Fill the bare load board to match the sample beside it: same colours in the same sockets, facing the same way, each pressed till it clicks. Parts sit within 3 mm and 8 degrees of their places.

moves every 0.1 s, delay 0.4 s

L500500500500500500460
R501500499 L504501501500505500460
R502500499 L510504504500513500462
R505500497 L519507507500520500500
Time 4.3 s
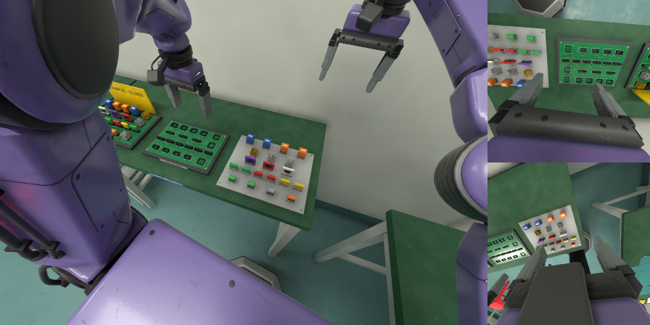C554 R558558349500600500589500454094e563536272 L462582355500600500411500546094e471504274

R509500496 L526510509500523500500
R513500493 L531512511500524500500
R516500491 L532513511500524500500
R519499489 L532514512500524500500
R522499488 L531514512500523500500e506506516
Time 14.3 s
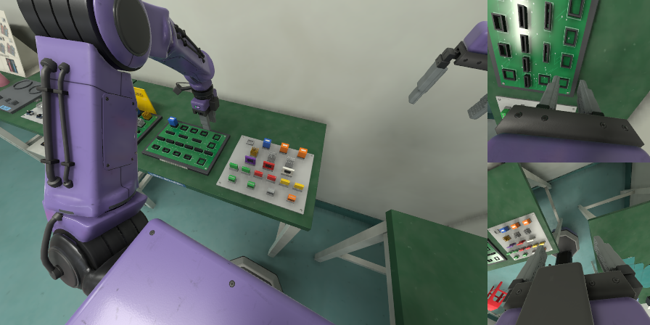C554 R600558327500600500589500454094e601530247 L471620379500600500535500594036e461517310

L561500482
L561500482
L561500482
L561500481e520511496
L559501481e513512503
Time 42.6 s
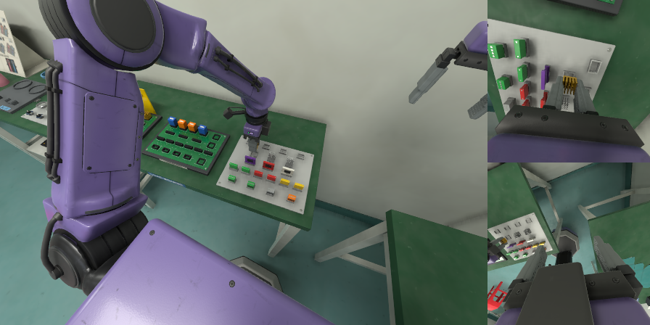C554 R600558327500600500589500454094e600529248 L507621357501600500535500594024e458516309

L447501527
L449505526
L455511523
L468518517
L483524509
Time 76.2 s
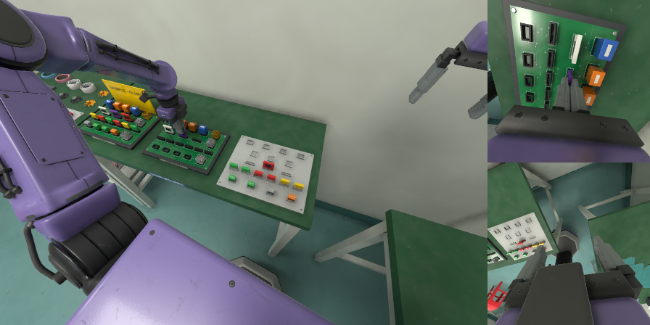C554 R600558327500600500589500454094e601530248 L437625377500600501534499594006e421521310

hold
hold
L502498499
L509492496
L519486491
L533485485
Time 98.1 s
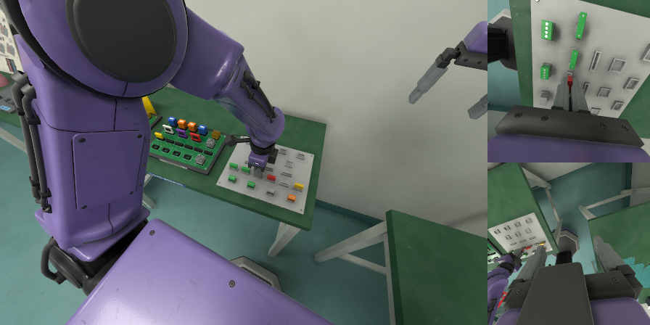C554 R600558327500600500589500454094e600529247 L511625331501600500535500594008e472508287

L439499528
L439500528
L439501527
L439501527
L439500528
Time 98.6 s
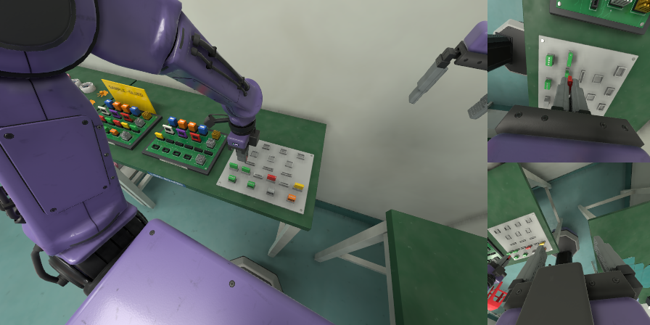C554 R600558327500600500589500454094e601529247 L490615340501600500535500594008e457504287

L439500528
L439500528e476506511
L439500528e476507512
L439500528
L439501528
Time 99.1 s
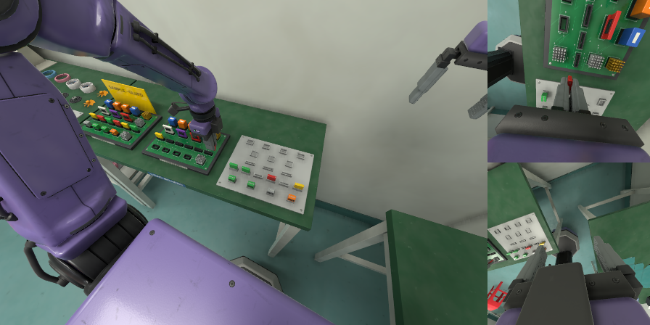C554 R600558327500600500589500454094e601529247 L464615352501600500535500594008e443505292

L441503527
L445506525
L458514519
L472520512
L486521506
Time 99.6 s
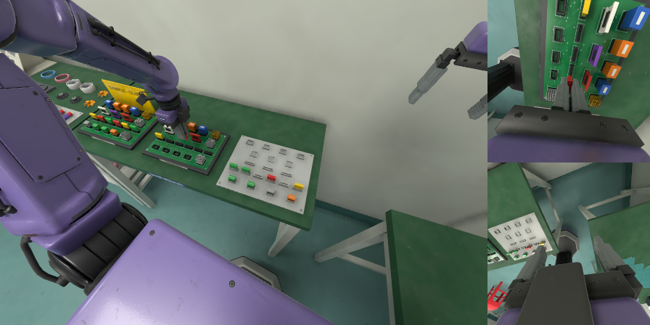C554 R600558327500600500589500454094e601530247 L440616363501600500535500594008e430510298

L495517503
L499510501
hold
hold
hold
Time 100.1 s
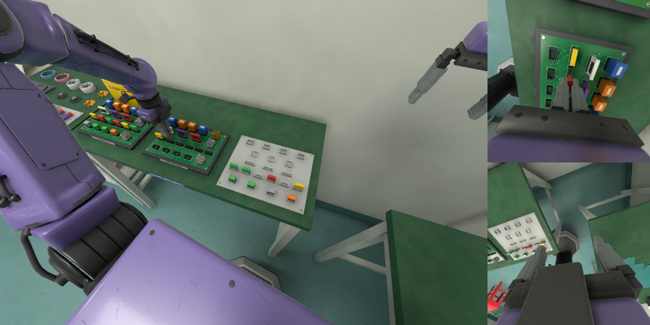C554 R600558327500600500589500454094e601530247 L426622369501600500534500594008e425515304

L500503500
L500507501
L500512500
L500515501
L500516500
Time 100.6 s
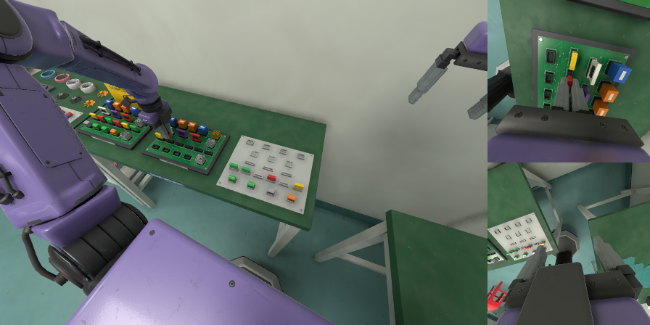C554 R600558327500600500589500454094e601530247 L426624369500600500535500594008e425516305

L500514500
L500512500
hold
hold
hold
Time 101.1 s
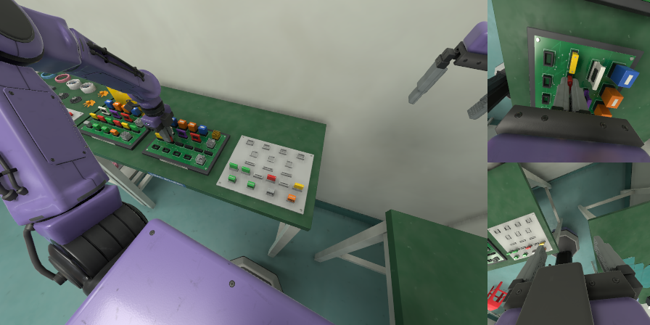C554 R600558327500600500589500454094e600530248 L425628370500600501535499594008e424518308

hold
L500506500
L500501500499500500510
L500499500
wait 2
L500496498
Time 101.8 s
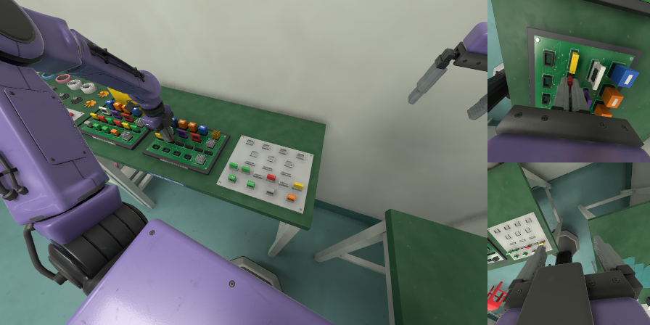C554 R600558327500600500589500454094e600530248 L425628370500600501535499594008e424517308

L503489498
L509480496
L522477490
L536481482500500501505
L548489476
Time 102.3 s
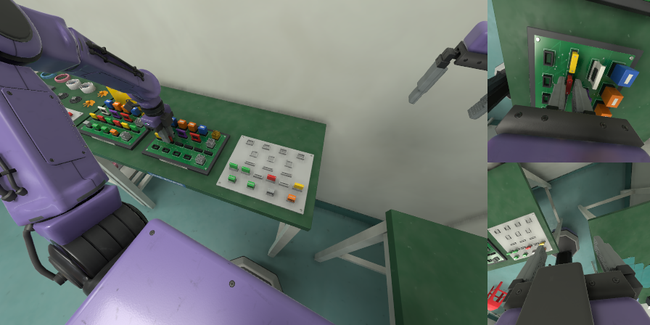C554 R600558327500600500589500454094e600530248 L426628369500600500535500594018e424517306

L554496474
L557500473
L557501473499500499500
L557500472
L558500472e531493487
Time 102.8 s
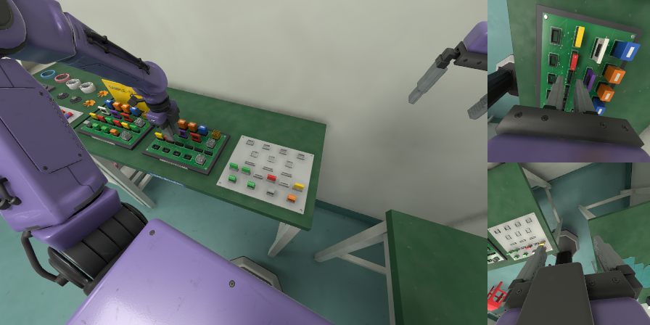C554 R600558327500600500589500454094e601530248 L439620363499600501535500594023e433510299

L558500472
L558500472
L556500473
L552502475
L544505479
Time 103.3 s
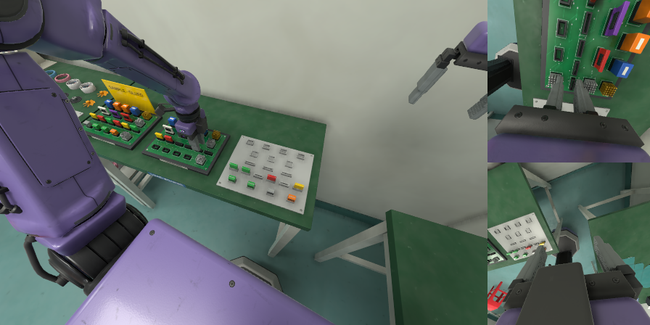C554 R600558327500600500589500454094e601529248 L466620350499600500535500594023e447506294

L534509484
L521511490
L510512496
L502509499
hold
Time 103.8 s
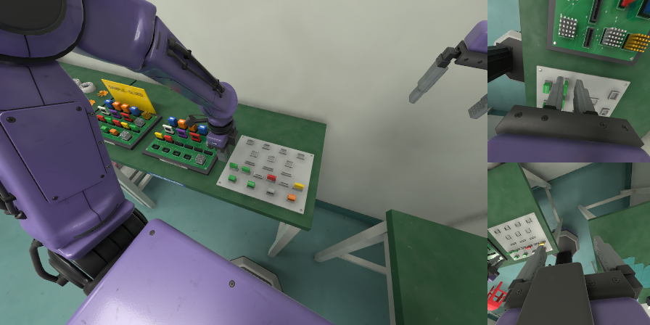C554 R600558327500600500589500454094e600529248 L487621340499600500535500594023e458505290

hold
hold
L500508500
L500515501
L500517501
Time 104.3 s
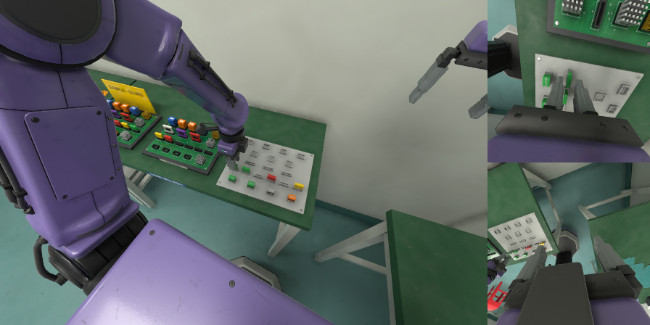C554 R600558327500600500589500454094e600529247 L490625339500600500535500594023e460506292

L500512501
L500506500
hold
hold
L500500500500500500477
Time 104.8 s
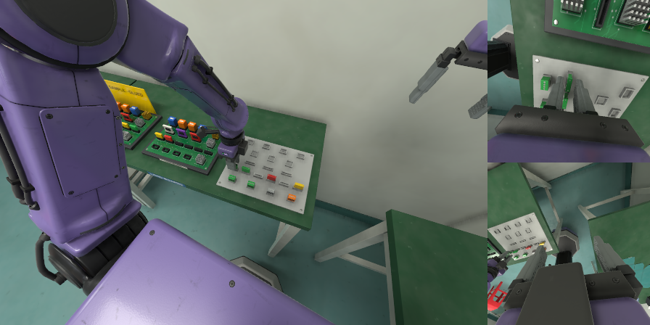C554 R600558327500600500589500454094e600529247 L490629339500600500535500594023e462508296

hold
hold
hold
hold
hold
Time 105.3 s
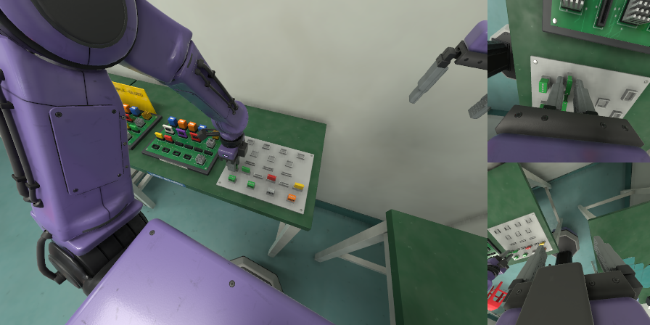C554 R600558327500600500589500454094e600529247 L490630339500600500535500594010e462509296

L500494500
L500486500
L499472501
L494462503e485487476
L478463510
L460472519
L447485526
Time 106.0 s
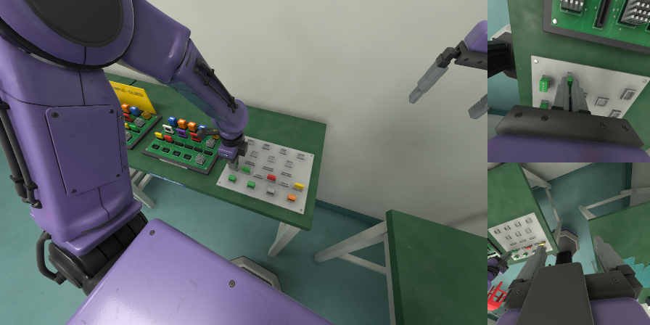C554 R600558327500600500589500454094e600529247 L490626339500600500535500594008e461507293

L441494530
L439499531
L439501531501500501500
L439501530
L439501530
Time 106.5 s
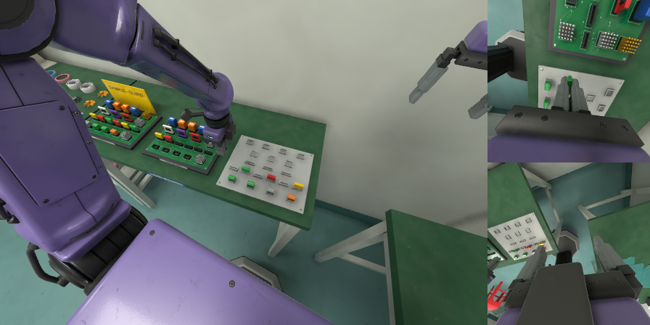C554 R600558327500600500589500454094e600529248 L476615346501600500535500594008e448504290

L441503529
L446507527
L459514521
L473520514e493511518
L486521506
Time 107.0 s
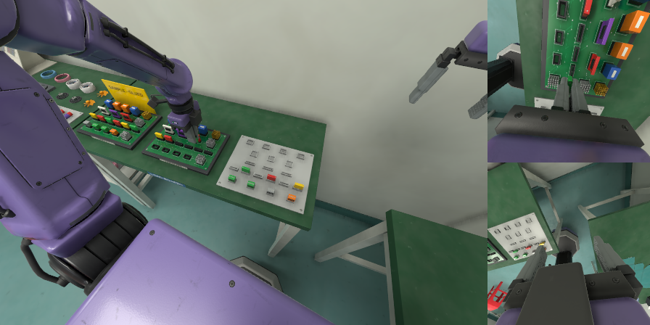C554 R600558327500600500589500454094e600529247 L450615359501600500535500594008e434508296

L495518502
L499510500
hold
L500501500
hold
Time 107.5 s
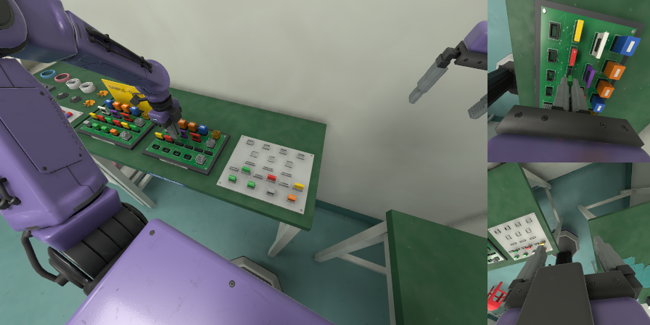C554 R600558327500600500589500454094e601529247 L436622366500600500535500594008e430512302

hold
L500504500
L500508500
L500513500
L500514501
L500515500
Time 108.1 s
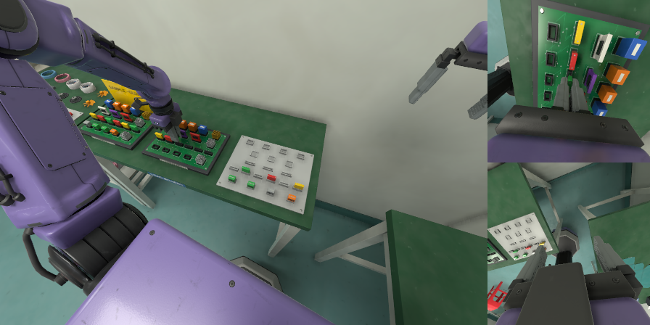C554 R600558327500600500589500454094e601529247 L436624366500600500535500594008e430513303

L500514500
L500513500
hold
hold
hold
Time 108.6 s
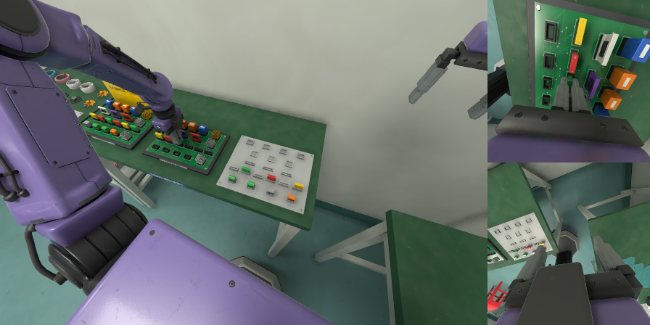C554 R600558327500600500589500454094e600530248 L435628367500600501535499594008e430515307

hold
L500506500
L500501500499500500510
L500500500
hold
L500496499500500500500
L501496498
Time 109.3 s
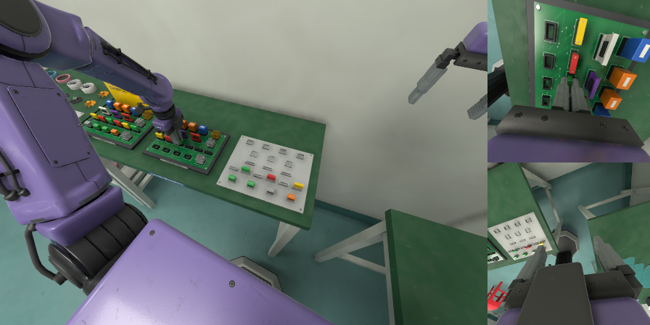C554 R600558327500600500589500454094e600530248 L435628367500600501535499594011e430515307

L504489498
L510481496
L523477490
L537481483500500500505
L549490477
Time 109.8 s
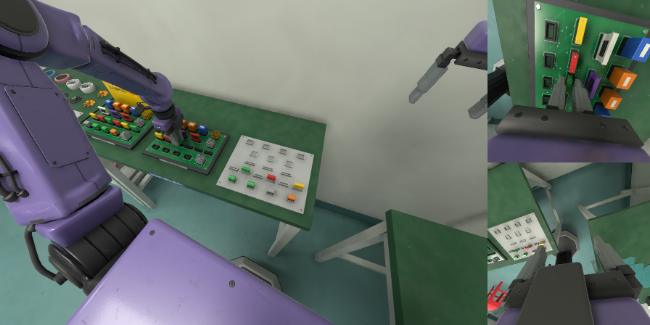C554 R600558327500600500589500454094e601529248 L436627366500600500535500594018e430514305

L556496475
L558500474
L559500473
L559500473
L559500473
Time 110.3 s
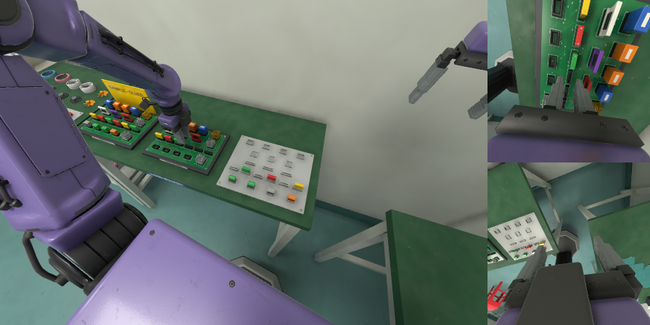C554 R600558327500600500589500454094e600530248 L452620359500600501535499594023e438508298

L559501473e533498489
L559501473
L559500473
L560499473
L560500473
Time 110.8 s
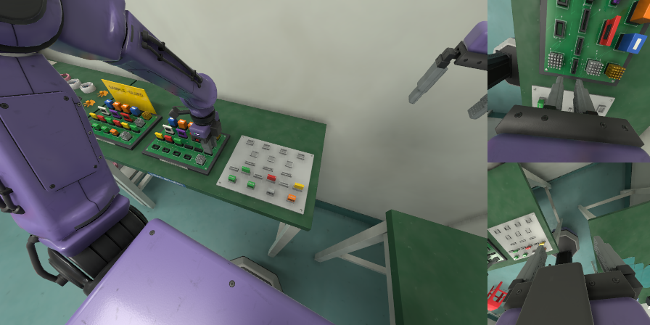C554 R600558327500600500589500454094e600530248 L475620348499600501535500594023e452506294

L559501473
L557501475
L554502476
L546504480e520508501
L536508484e514508508
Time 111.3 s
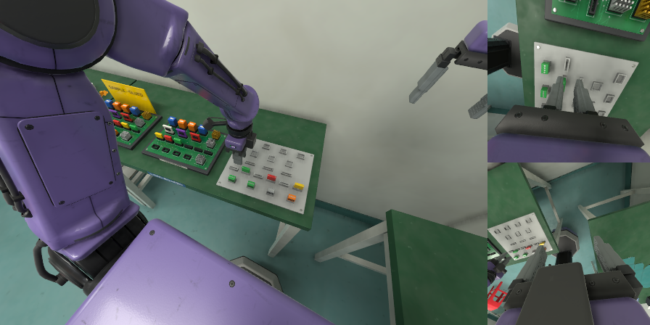C554 R600558327500600500589500454094e600529248 L501620337499600501535500594023e466506288

L521511491e506507513
L510512496e503506512
L502509500
L500504500
hold
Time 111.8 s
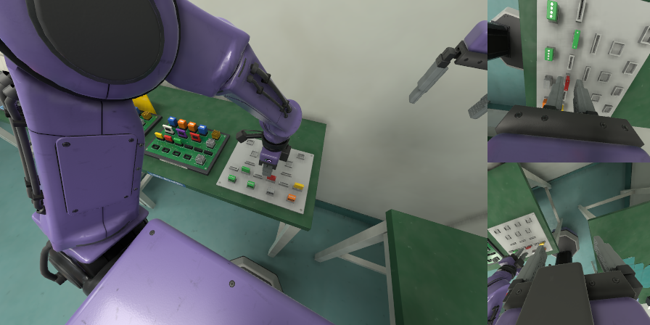C554 R600558327500600500589500454094e600529248 L521622328499600500535500594023e475510289

hold
hold
L500508500
L500515500
L500518499
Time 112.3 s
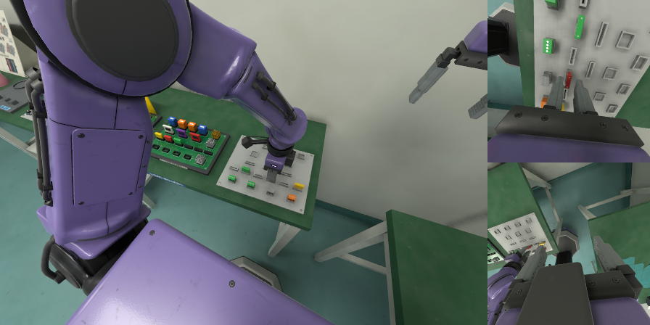C554 R600558327500600500589500454094e600529248 L522625327500600500535500594023e475511291

L500513500
hold
L500502500
hold
L500500500500500500477
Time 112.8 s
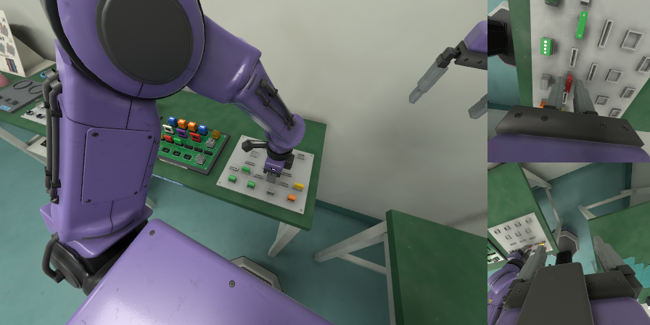C554 R600558327500600500589500454094e600529247 L522630327500600500535500594023e477513292

hold
hold
hold
hold
hold
L500494500
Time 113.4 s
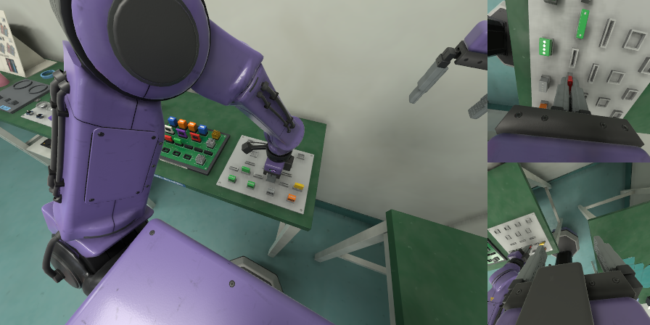C554 R600558327500600500589500454094e600529247 L522630327500600500535500594008e478513293

L500486500
L498472500
L493462502
L477463510
L460472519
L445486525
L440494528
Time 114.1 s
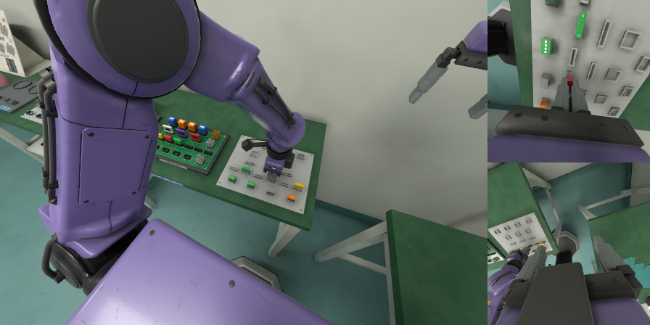C554 R600558327500600500589500454094e600529247 L522624327500600500535500594008e473510290

L438499528
L439500528e468498507
L439500528e469499506
L438501529e470501506
L438501529
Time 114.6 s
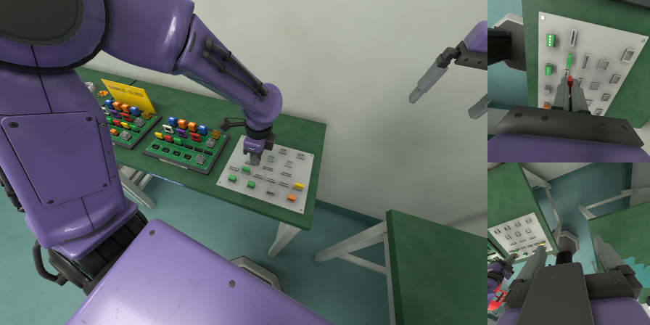C554 R600558327500600500589500454094e601529247 L503615336501600500535500594008e456505291

L437501529
L438500529
L438500529
L441502528
L445506525
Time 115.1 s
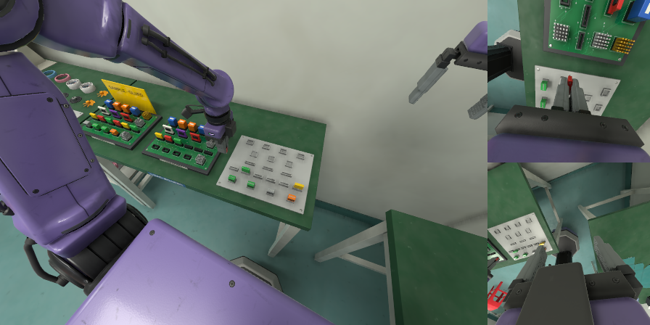C554 R600558327500600500589500454094e601530247 L476615348501600500535500594008e441506294

L458514519
L472520513
L486521507
L495517503
L499510501
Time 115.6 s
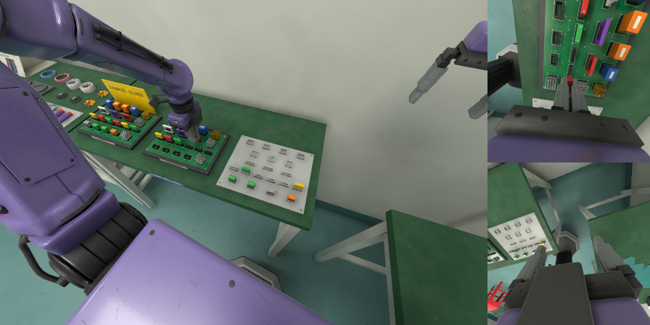C554 R600558327500600500589500454094e601529247 L451616360501600500535500594008e429510298

hold
L500501500
hold
hold
L500504500
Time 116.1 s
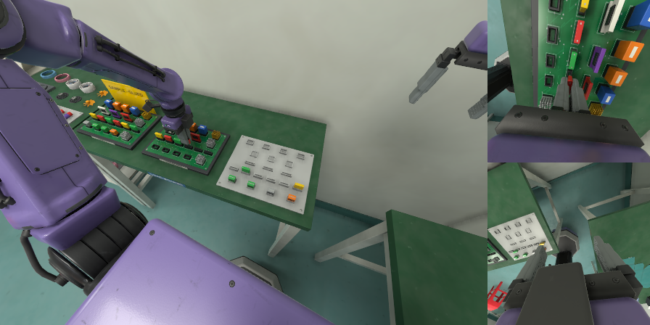C554 R600558327500600500589500454094e600529247 L446624362500600500535500594008e428513302

L500508500
L499513500
L499514500
L500515500
L500514500
L500513500
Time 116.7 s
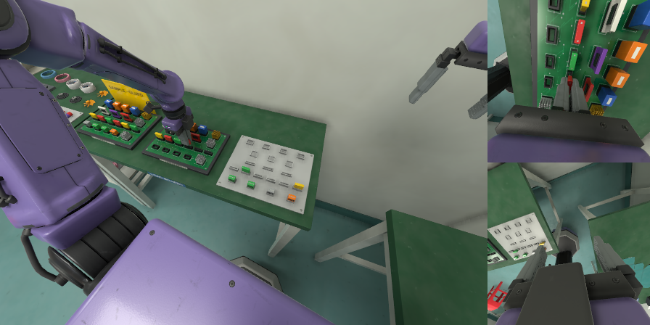C554 R600558327500600500589500454094e600529248 L446626362500600500535500594008e428514304

hold
hold
hold
hold
L499506500
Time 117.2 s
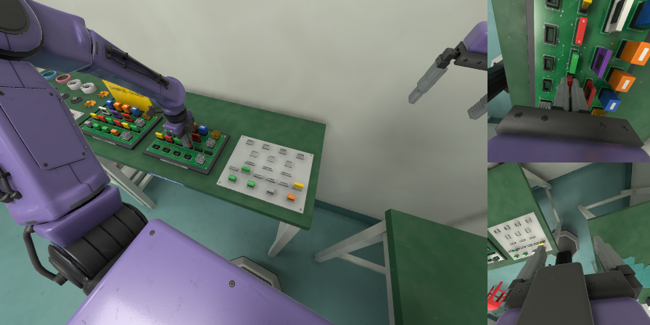C554 R600558327500600501589500454094e600530249 L445628363500600501535499594008e428515307

L500501500499500500510
L500500499
hold
L500498499
L501496499
L504488498
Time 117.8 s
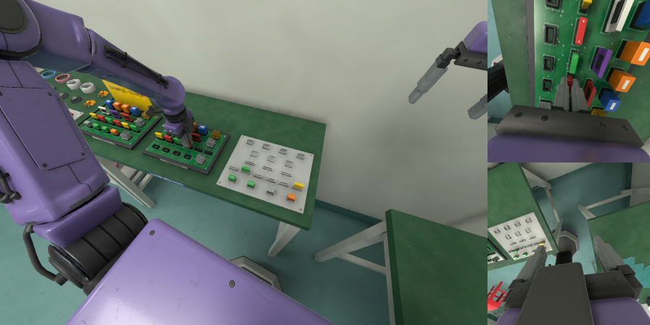C554 R600558327500600500589500454094e600529247 L446628362500600500535500594018e428514304

L510479496
L523477490
L537481483500500500505
L549490477
L556496475
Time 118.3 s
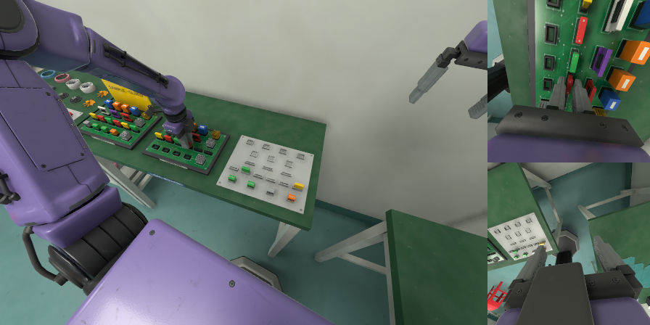C554 R600558327500600500589500454094e601529247 L447625361500600500535500594018e429513302

L559500474
L560500474
L560500473
L560500473
L560500473
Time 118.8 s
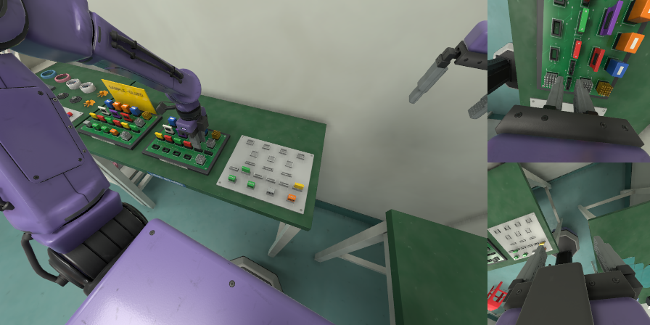C554 R600558327500600500589500454094e600529247 L467620353500600501535500594023e439508297

L560501473
L560500474
L560500474
L560500473
L560500473e537507490
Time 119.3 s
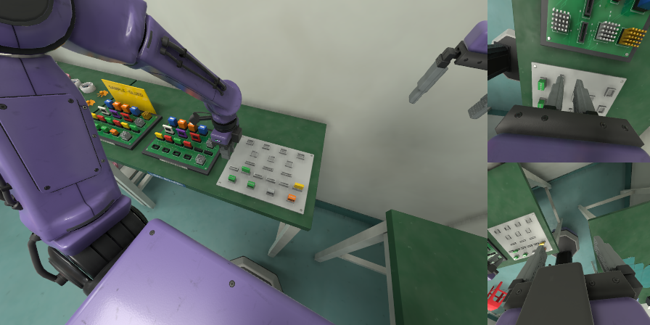C554 R600558327500600500589500454094e600529247 L491620342499600501535500594023e455507295

L561500473
L560500474e533511495
L559501474e527513502
L555502476e522515509
L546505480e518515513
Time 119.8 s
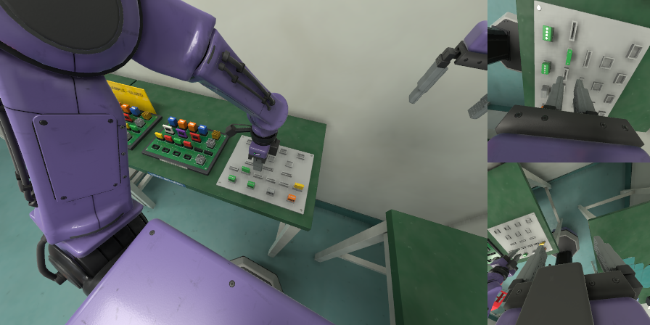C554 R600558327500600500589500454094e600529247 L517620331499600500535500594023e471509291

L536507485e515514513
L521511491e511512510
L510512496e508508506
L502509500
hold
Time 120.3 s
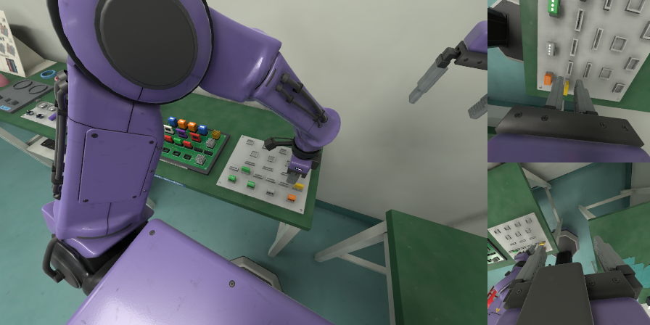C554 R600558327500600500589500454094e600529247 L540621320499600500535500594023e481515293

hold
hold
L500508500
L500515500
L500517500
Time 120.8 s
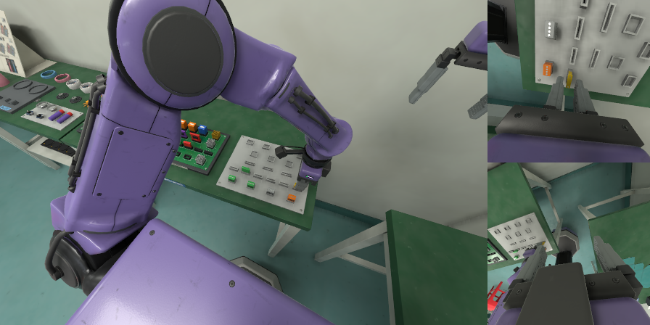C554 R600558327500600500589500454094e601530247 L544625319500600500535500594023e483517295

L500513501e503507507
hold
hold
hold
L500500499500500500477
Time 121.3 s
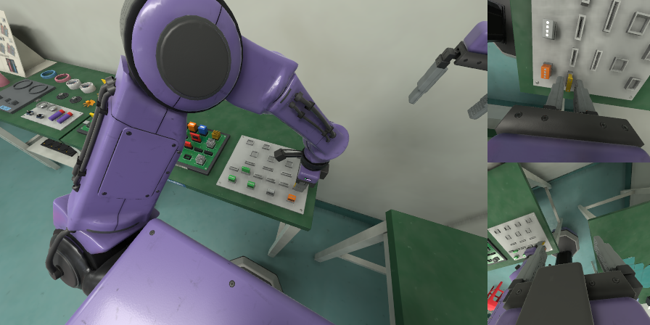C554 R600558327500600500589500454094e600530247 L544629319500600500535500594023e485519296

hold
hold
hold
hold
hold
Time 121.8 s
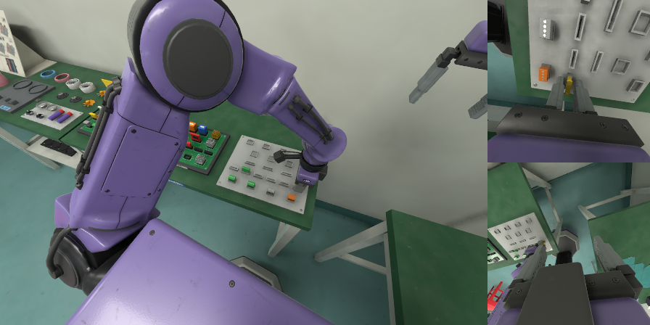C554 R600558327500600500589500454094e600529248 L544630319500600500535500594008e485520297

L500494500
L500486500
L498472501
L493462503
L477463511
L459472518
L445485525
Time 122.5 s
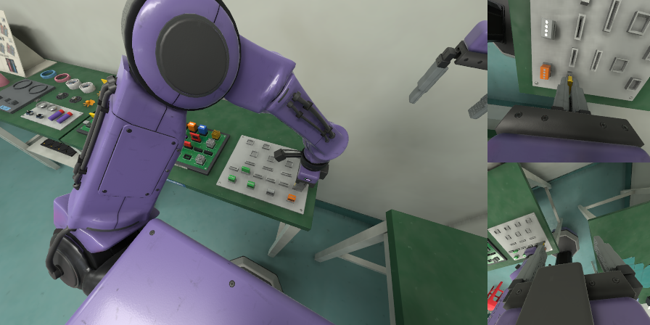C554 R600558327500600500589500454094e600529247 L544624319500600500535500594008e483518296

L439494527
L437499528
L437500528
L438500528
L438500528
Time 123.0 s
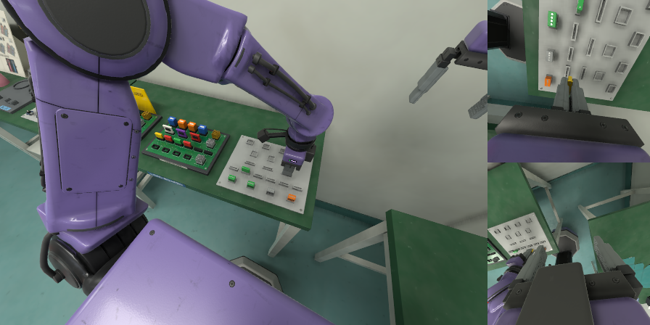C554 R600558327500600500589500454094e601529247 L527615326501600500535500594008e466510297

L437501528
L437501528
L437501528
L437500528
L437500528
